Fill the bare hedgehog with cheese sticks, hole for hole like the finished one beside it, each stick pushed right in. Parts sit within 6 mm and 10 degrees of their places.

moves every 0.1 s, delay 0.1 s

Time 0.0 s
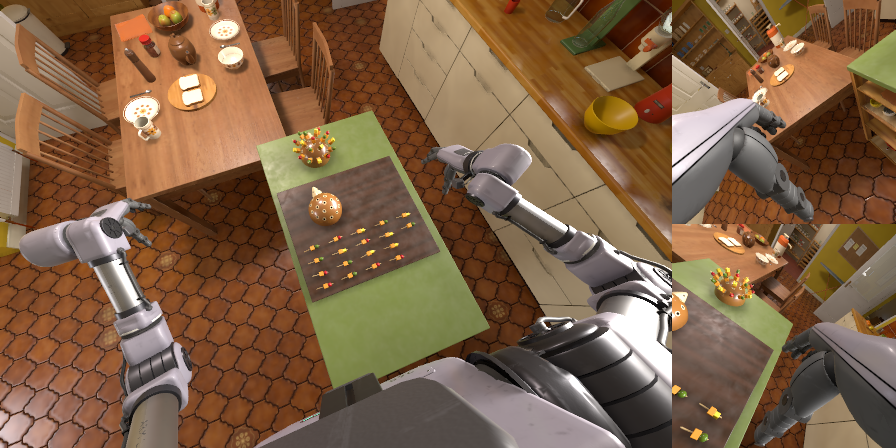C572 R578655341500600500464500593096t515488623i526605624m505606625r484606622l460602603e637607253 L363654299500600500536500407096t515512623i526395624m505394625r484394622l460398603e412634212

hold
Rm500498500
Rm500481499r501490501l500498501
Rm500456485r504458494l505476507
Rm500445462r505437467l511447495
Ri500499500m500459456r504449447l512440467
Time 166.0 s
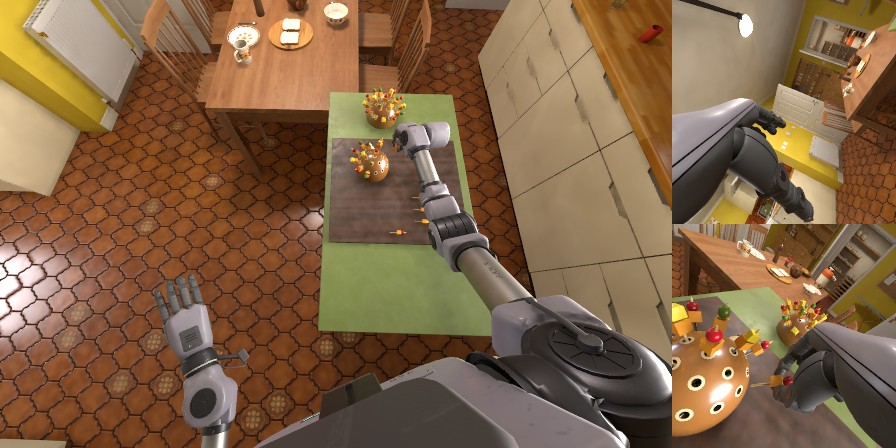C572 R555684395497600504473495596001t513534623i521556625m505545563r488543556l472541551e563625291 L407644250437560549499562422096t515512623i526395624m505394625r484394622l460398603e443623128

hold
Rt507516494i499483492
Rt506509497i499490496
hold
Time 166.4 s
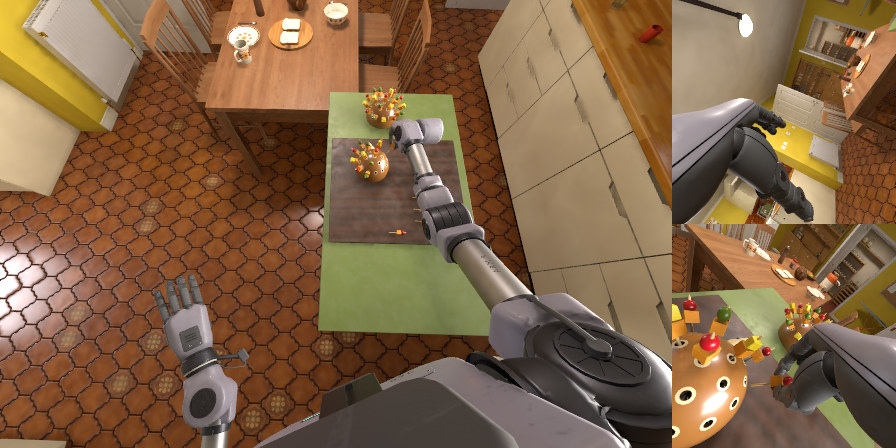C572 R554685396499600505472495596002t514533624i521556625m505545563r488543556l472541551e561624292 L408644250437560549499562422096t515512623i526395624m505394625r484394622l460398603e443623128

R499500501502503502500
R498501500504505503500t502511497i499490496
R497503498
R496503498501501501500
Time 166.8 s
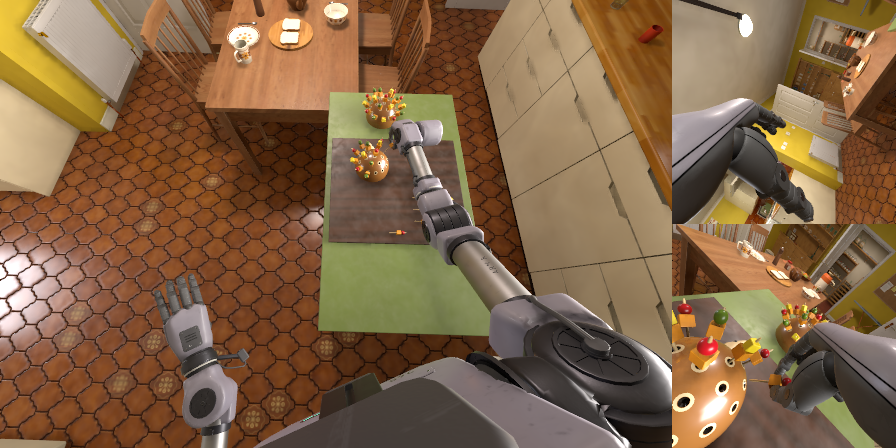C572 R553685396497600508476491597004t516532624i521556625m505545563r488543556l472541551e561626290 L407644250437561549499562422096t515512623i526395624m505394625r484394622l460398603e443623128

R496502498
R496504497
hold
Rt502514496i499487495
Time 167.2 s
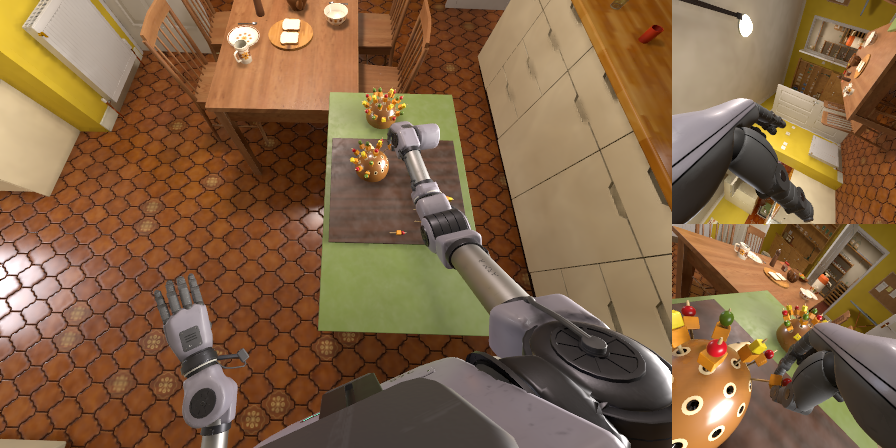C572 R552686396496600509477491597004t516532624i521556625m505545563r488543556l472541551e561627289 L408644250437561549499562422096t515512623i526395624m505394625r484394622l460398603e443623127

Rt501512497i499489496
Rt501514496i499487495
Rt502517494i499483492
R502498501t502515495i499484493
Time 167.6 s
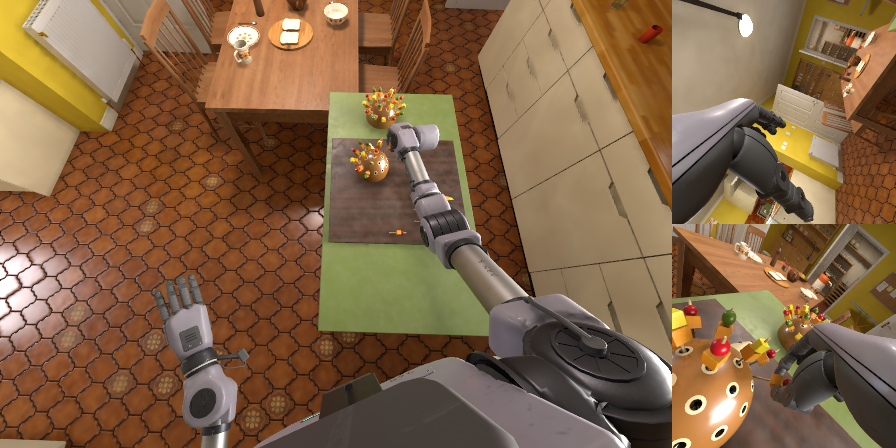C572 R552686396496600509477491597003t515533624i521557625m505545563r488543556l472541551e561627289 L407644250437560549499562422096t515512623i526395624m505394625r484394622l460398603e443623128

R505496503t502511497i499488495
R508493505t503510497i499490496
R510491507
R510490508
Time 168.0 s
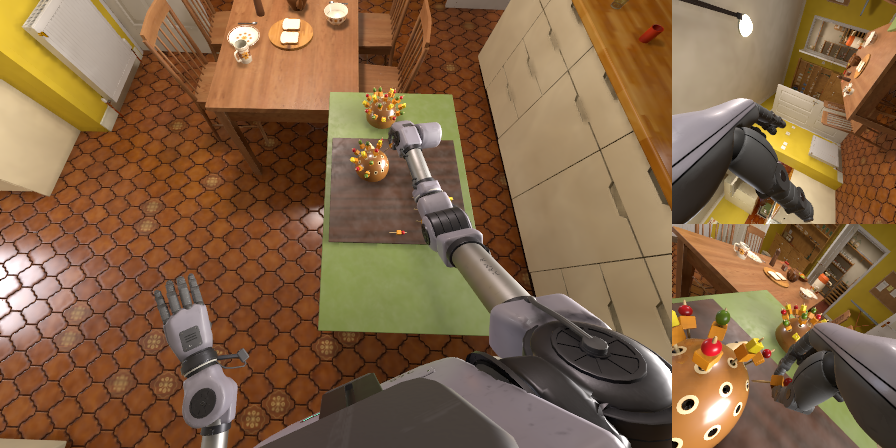C572 R554684397496600508477491597003t514533624i521556625m505545563r488543556l472541551e562625291 L407644250437560549499562422096t515512623i526395624m505394625r484394622l460398603e443623128

R509491508
R506495505
R502498501
hold
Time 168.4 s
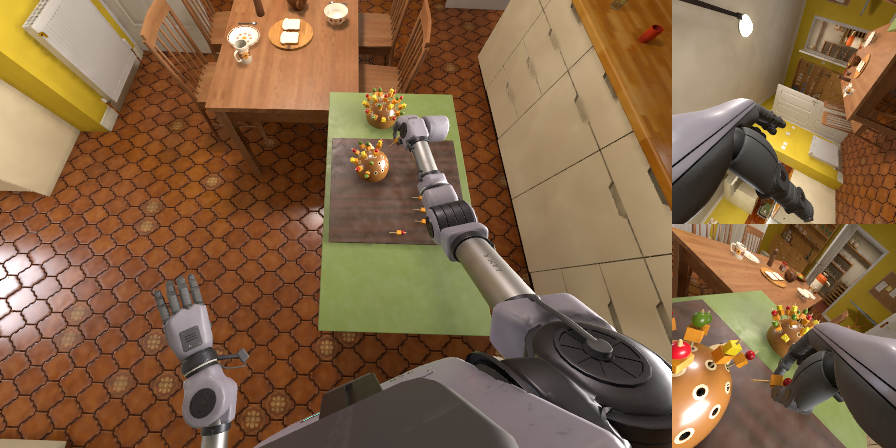C572 R557681400496600509477491597003t515532624i521556625m505545563r488543556l472541551e563623293 L408644250437560549499562422096t515512623i526395624m505394625r484394622l460398603e443623128

hold
R503501492500502502500
R506503482500505504500
R510507471499507505500t503512497i499488496
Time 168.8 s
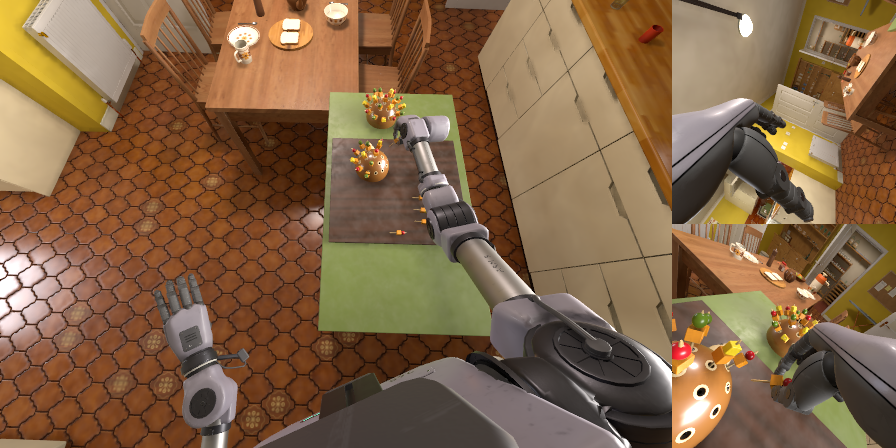C572 R558682397494599509479490597003t515532624i521556625m505545563r488543556l472541551e566628288 L407643251437560549499562422096t515512623i526395624m505394625r484394622l460398603e443623128

R512506466499508506500t503515495i499486494
R514507460498510508500t503512496i499488495
R514508456498511509500t503514496i499486494
R516509451498511510500t504517494i499483492
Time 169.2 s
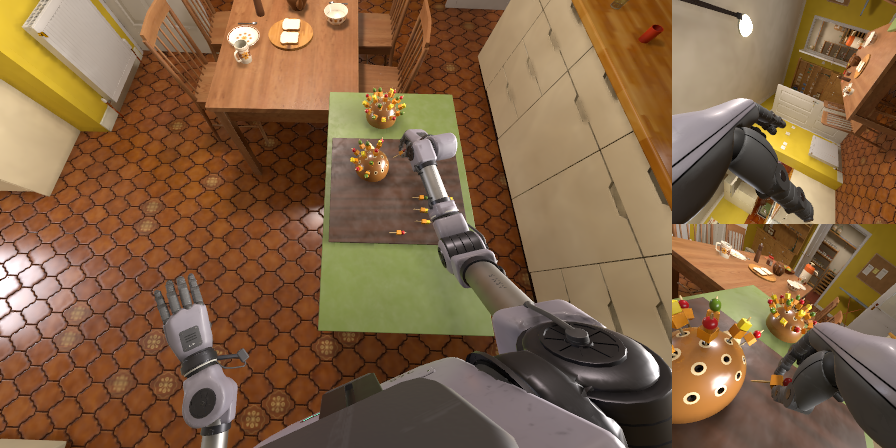C572 R563684382486599508493491599003t514533624i521556625m505545563r488543556l472541551e579638270 L407644250437561549499562422096t515512623i526395624m505394625r484394622l460398603e443623128

R517509449497512511500t504520493i498481491
R517508450496512511500t504522492i498479490
R516508449496513511500t505524490i498477488
R516509449497513511500
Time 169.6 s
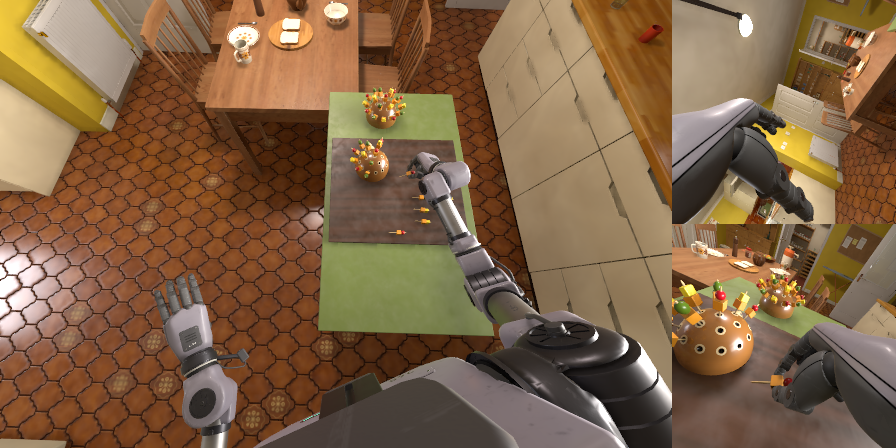C572 R570688360472596508513495599002t513533624i521556625m505545563r488543556l472541551e596640248 L407644250437561549499562422096t515512623i526395624m505394625r484394622l460398603e443622128

R516509449497512511500
R516508450496512511500t507523491
R516508450496512511500
R516508450496512510500
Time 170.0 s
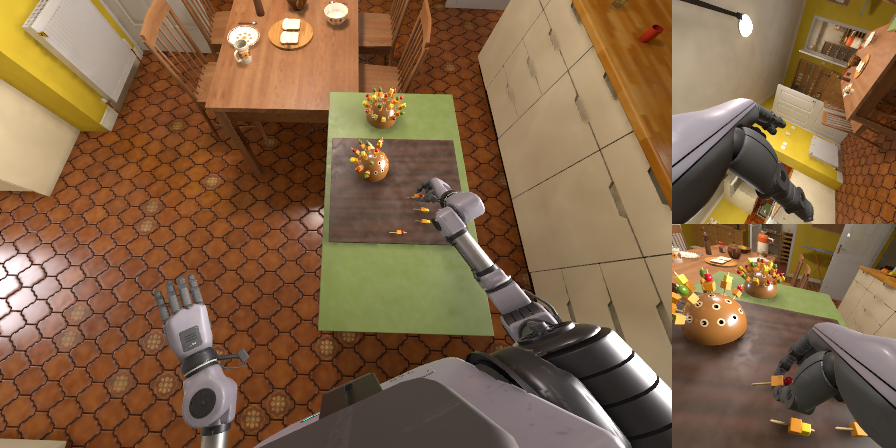C572 R576691337459591510532503595001t513534623i521556625m505545563r488543556l472541551e612633228 L407644250437561549499562422096t515512623i526395624m505394625r484394622l460398603e443622128

R516508452496511510500t507520493i498480490
R514507457497509509500t507522492i498478489
R512506462498508508500t507520492i498480490
R510506469498507507500t506513496i499487495
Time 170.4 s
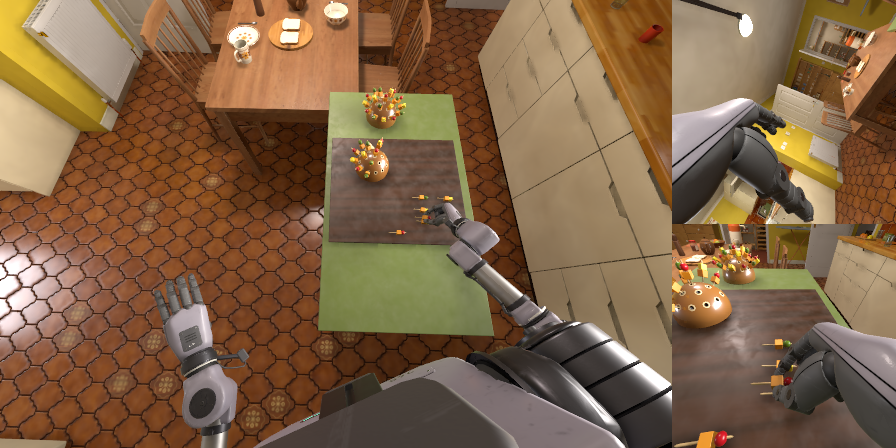C572 R582694317449585513545513589002t513534623i521556625m505545563r488543556l472541551e622621215 L408644250437561549499562422096t515512623i526395624m505394625r484394622l460398603e443622128

R507506477498505505500t506510497i499490496
R504511487
R501517496500501501500t504510497
R500517500
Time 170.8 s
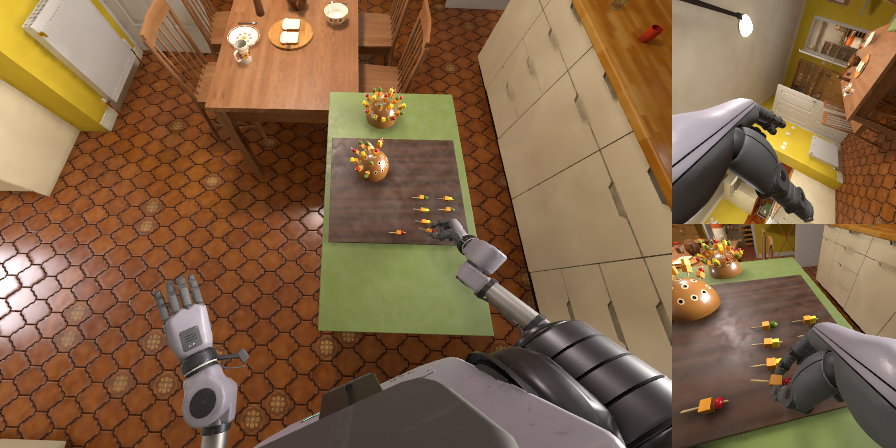C572 R584698309445582515549517585003t516533624i521557625m505545563r488543556l472541551e621621210 L408644250437561549499562422096t515512623i526395624m505394625r484394622l460398603e443623128

R500513500
R501508500
hold
hold
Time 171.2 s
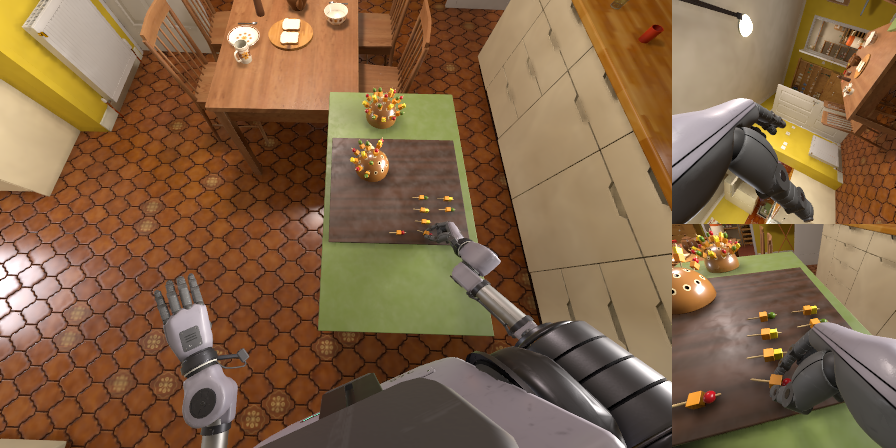C572 R584703309445582515549517585003t516532624i521557625m505545563r488543556l472541551e618624209 L407644250437560549499562422096t515512623i526395624m505394625r484394622l460398603e443623128

Rt501510497
hold
hold
hold
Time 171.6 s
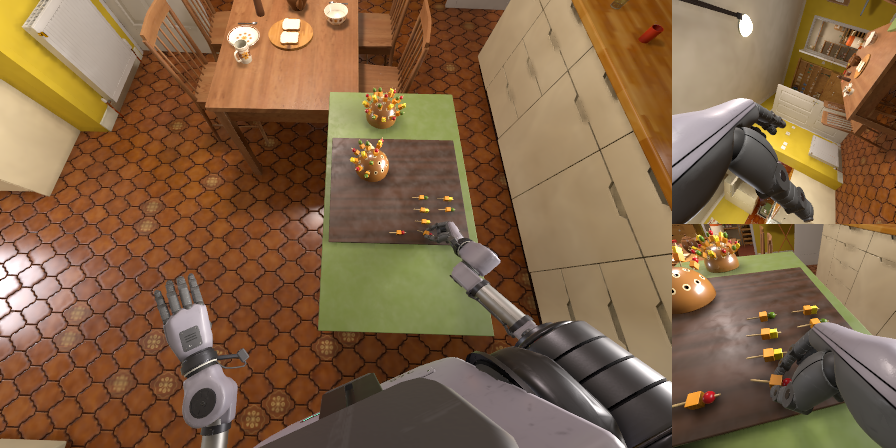C572 R584703309445582515549517585003t515532624i521556625m505545563r488543556l472541551e618624209 L407644250437560549499562422096t515512623i526395624m505394625r484394622l460398603e443623128

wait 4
Rt501505499i499495498
Rt500501500i500499500
Rt500499500i500501500
hold
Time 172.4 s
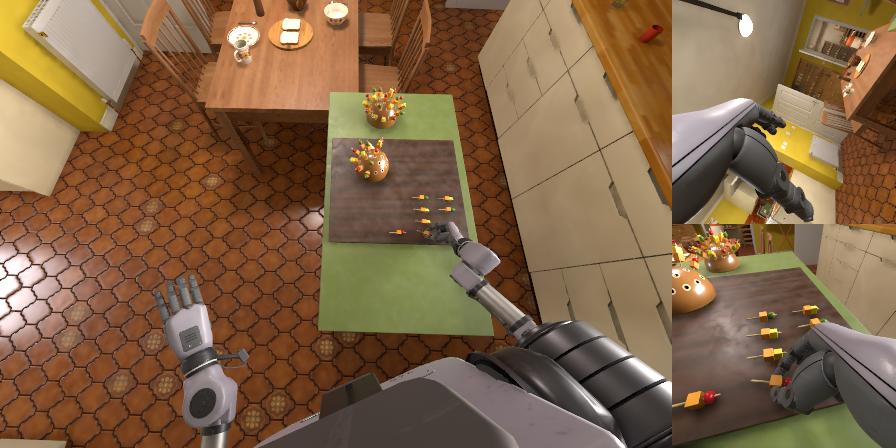C572 R585703309445582515549517585005t515531624i521557625m505545563r488543556l472541551e618624209 L407644250437560549499562422096t515512623i526395624m505394625r484394622l460398603e443623128

Rt500499500i500501500
hold
Rt501495500i501505500m500500501
Rt501494500i501508500m500499505r500498504l500499504
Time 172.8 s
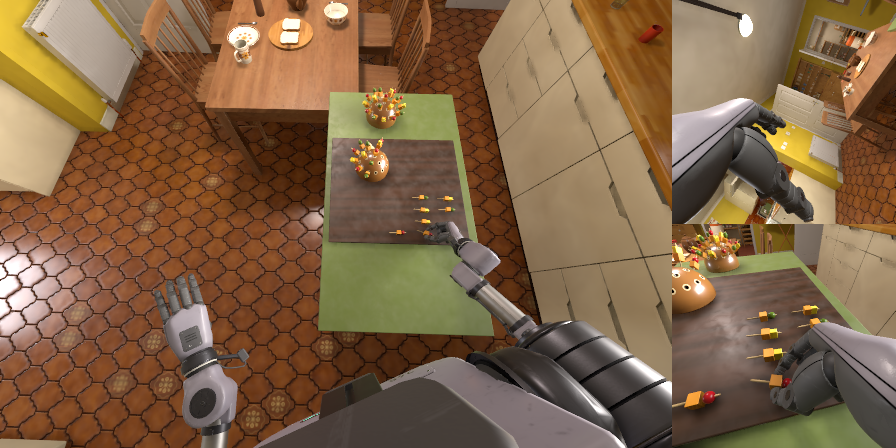C572 R585703309445582515549517585007t515530624i521559626m505545563r488543556l472541551e618624209 L407644250437560549499562422096t515512623i526395624m505394625r484394622l460398603e443623128

Rt500495500m500500506r500497506
Rt500499500m500500506r500497507l500499504
Rm500500506r500499506l500499504
Rm500499505r500500504l500499504
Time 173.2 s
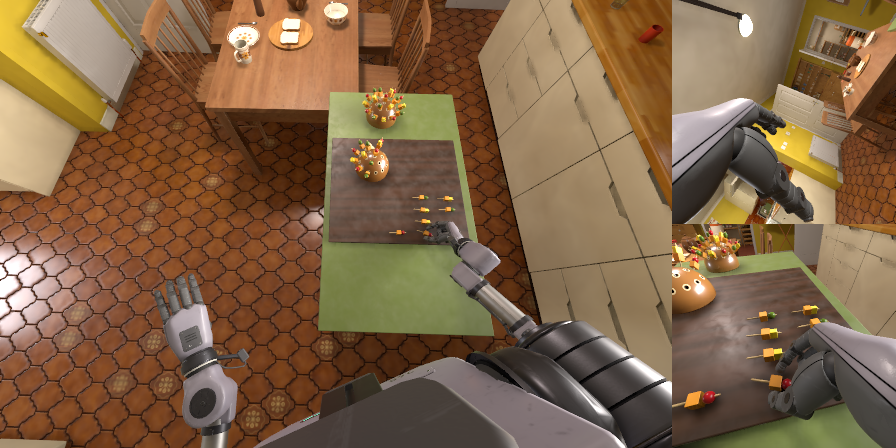C572 R585703309445582515549517585016t515525624i522567626m505544569r489540563l473539555e618624209 L407644250437560549499562422096t515512623i526395624m505394625r484394622l460398603e443623128

R501498500l500499504
R503492499m500500502r500500501l500499502
R505487499l500499501
R507483499
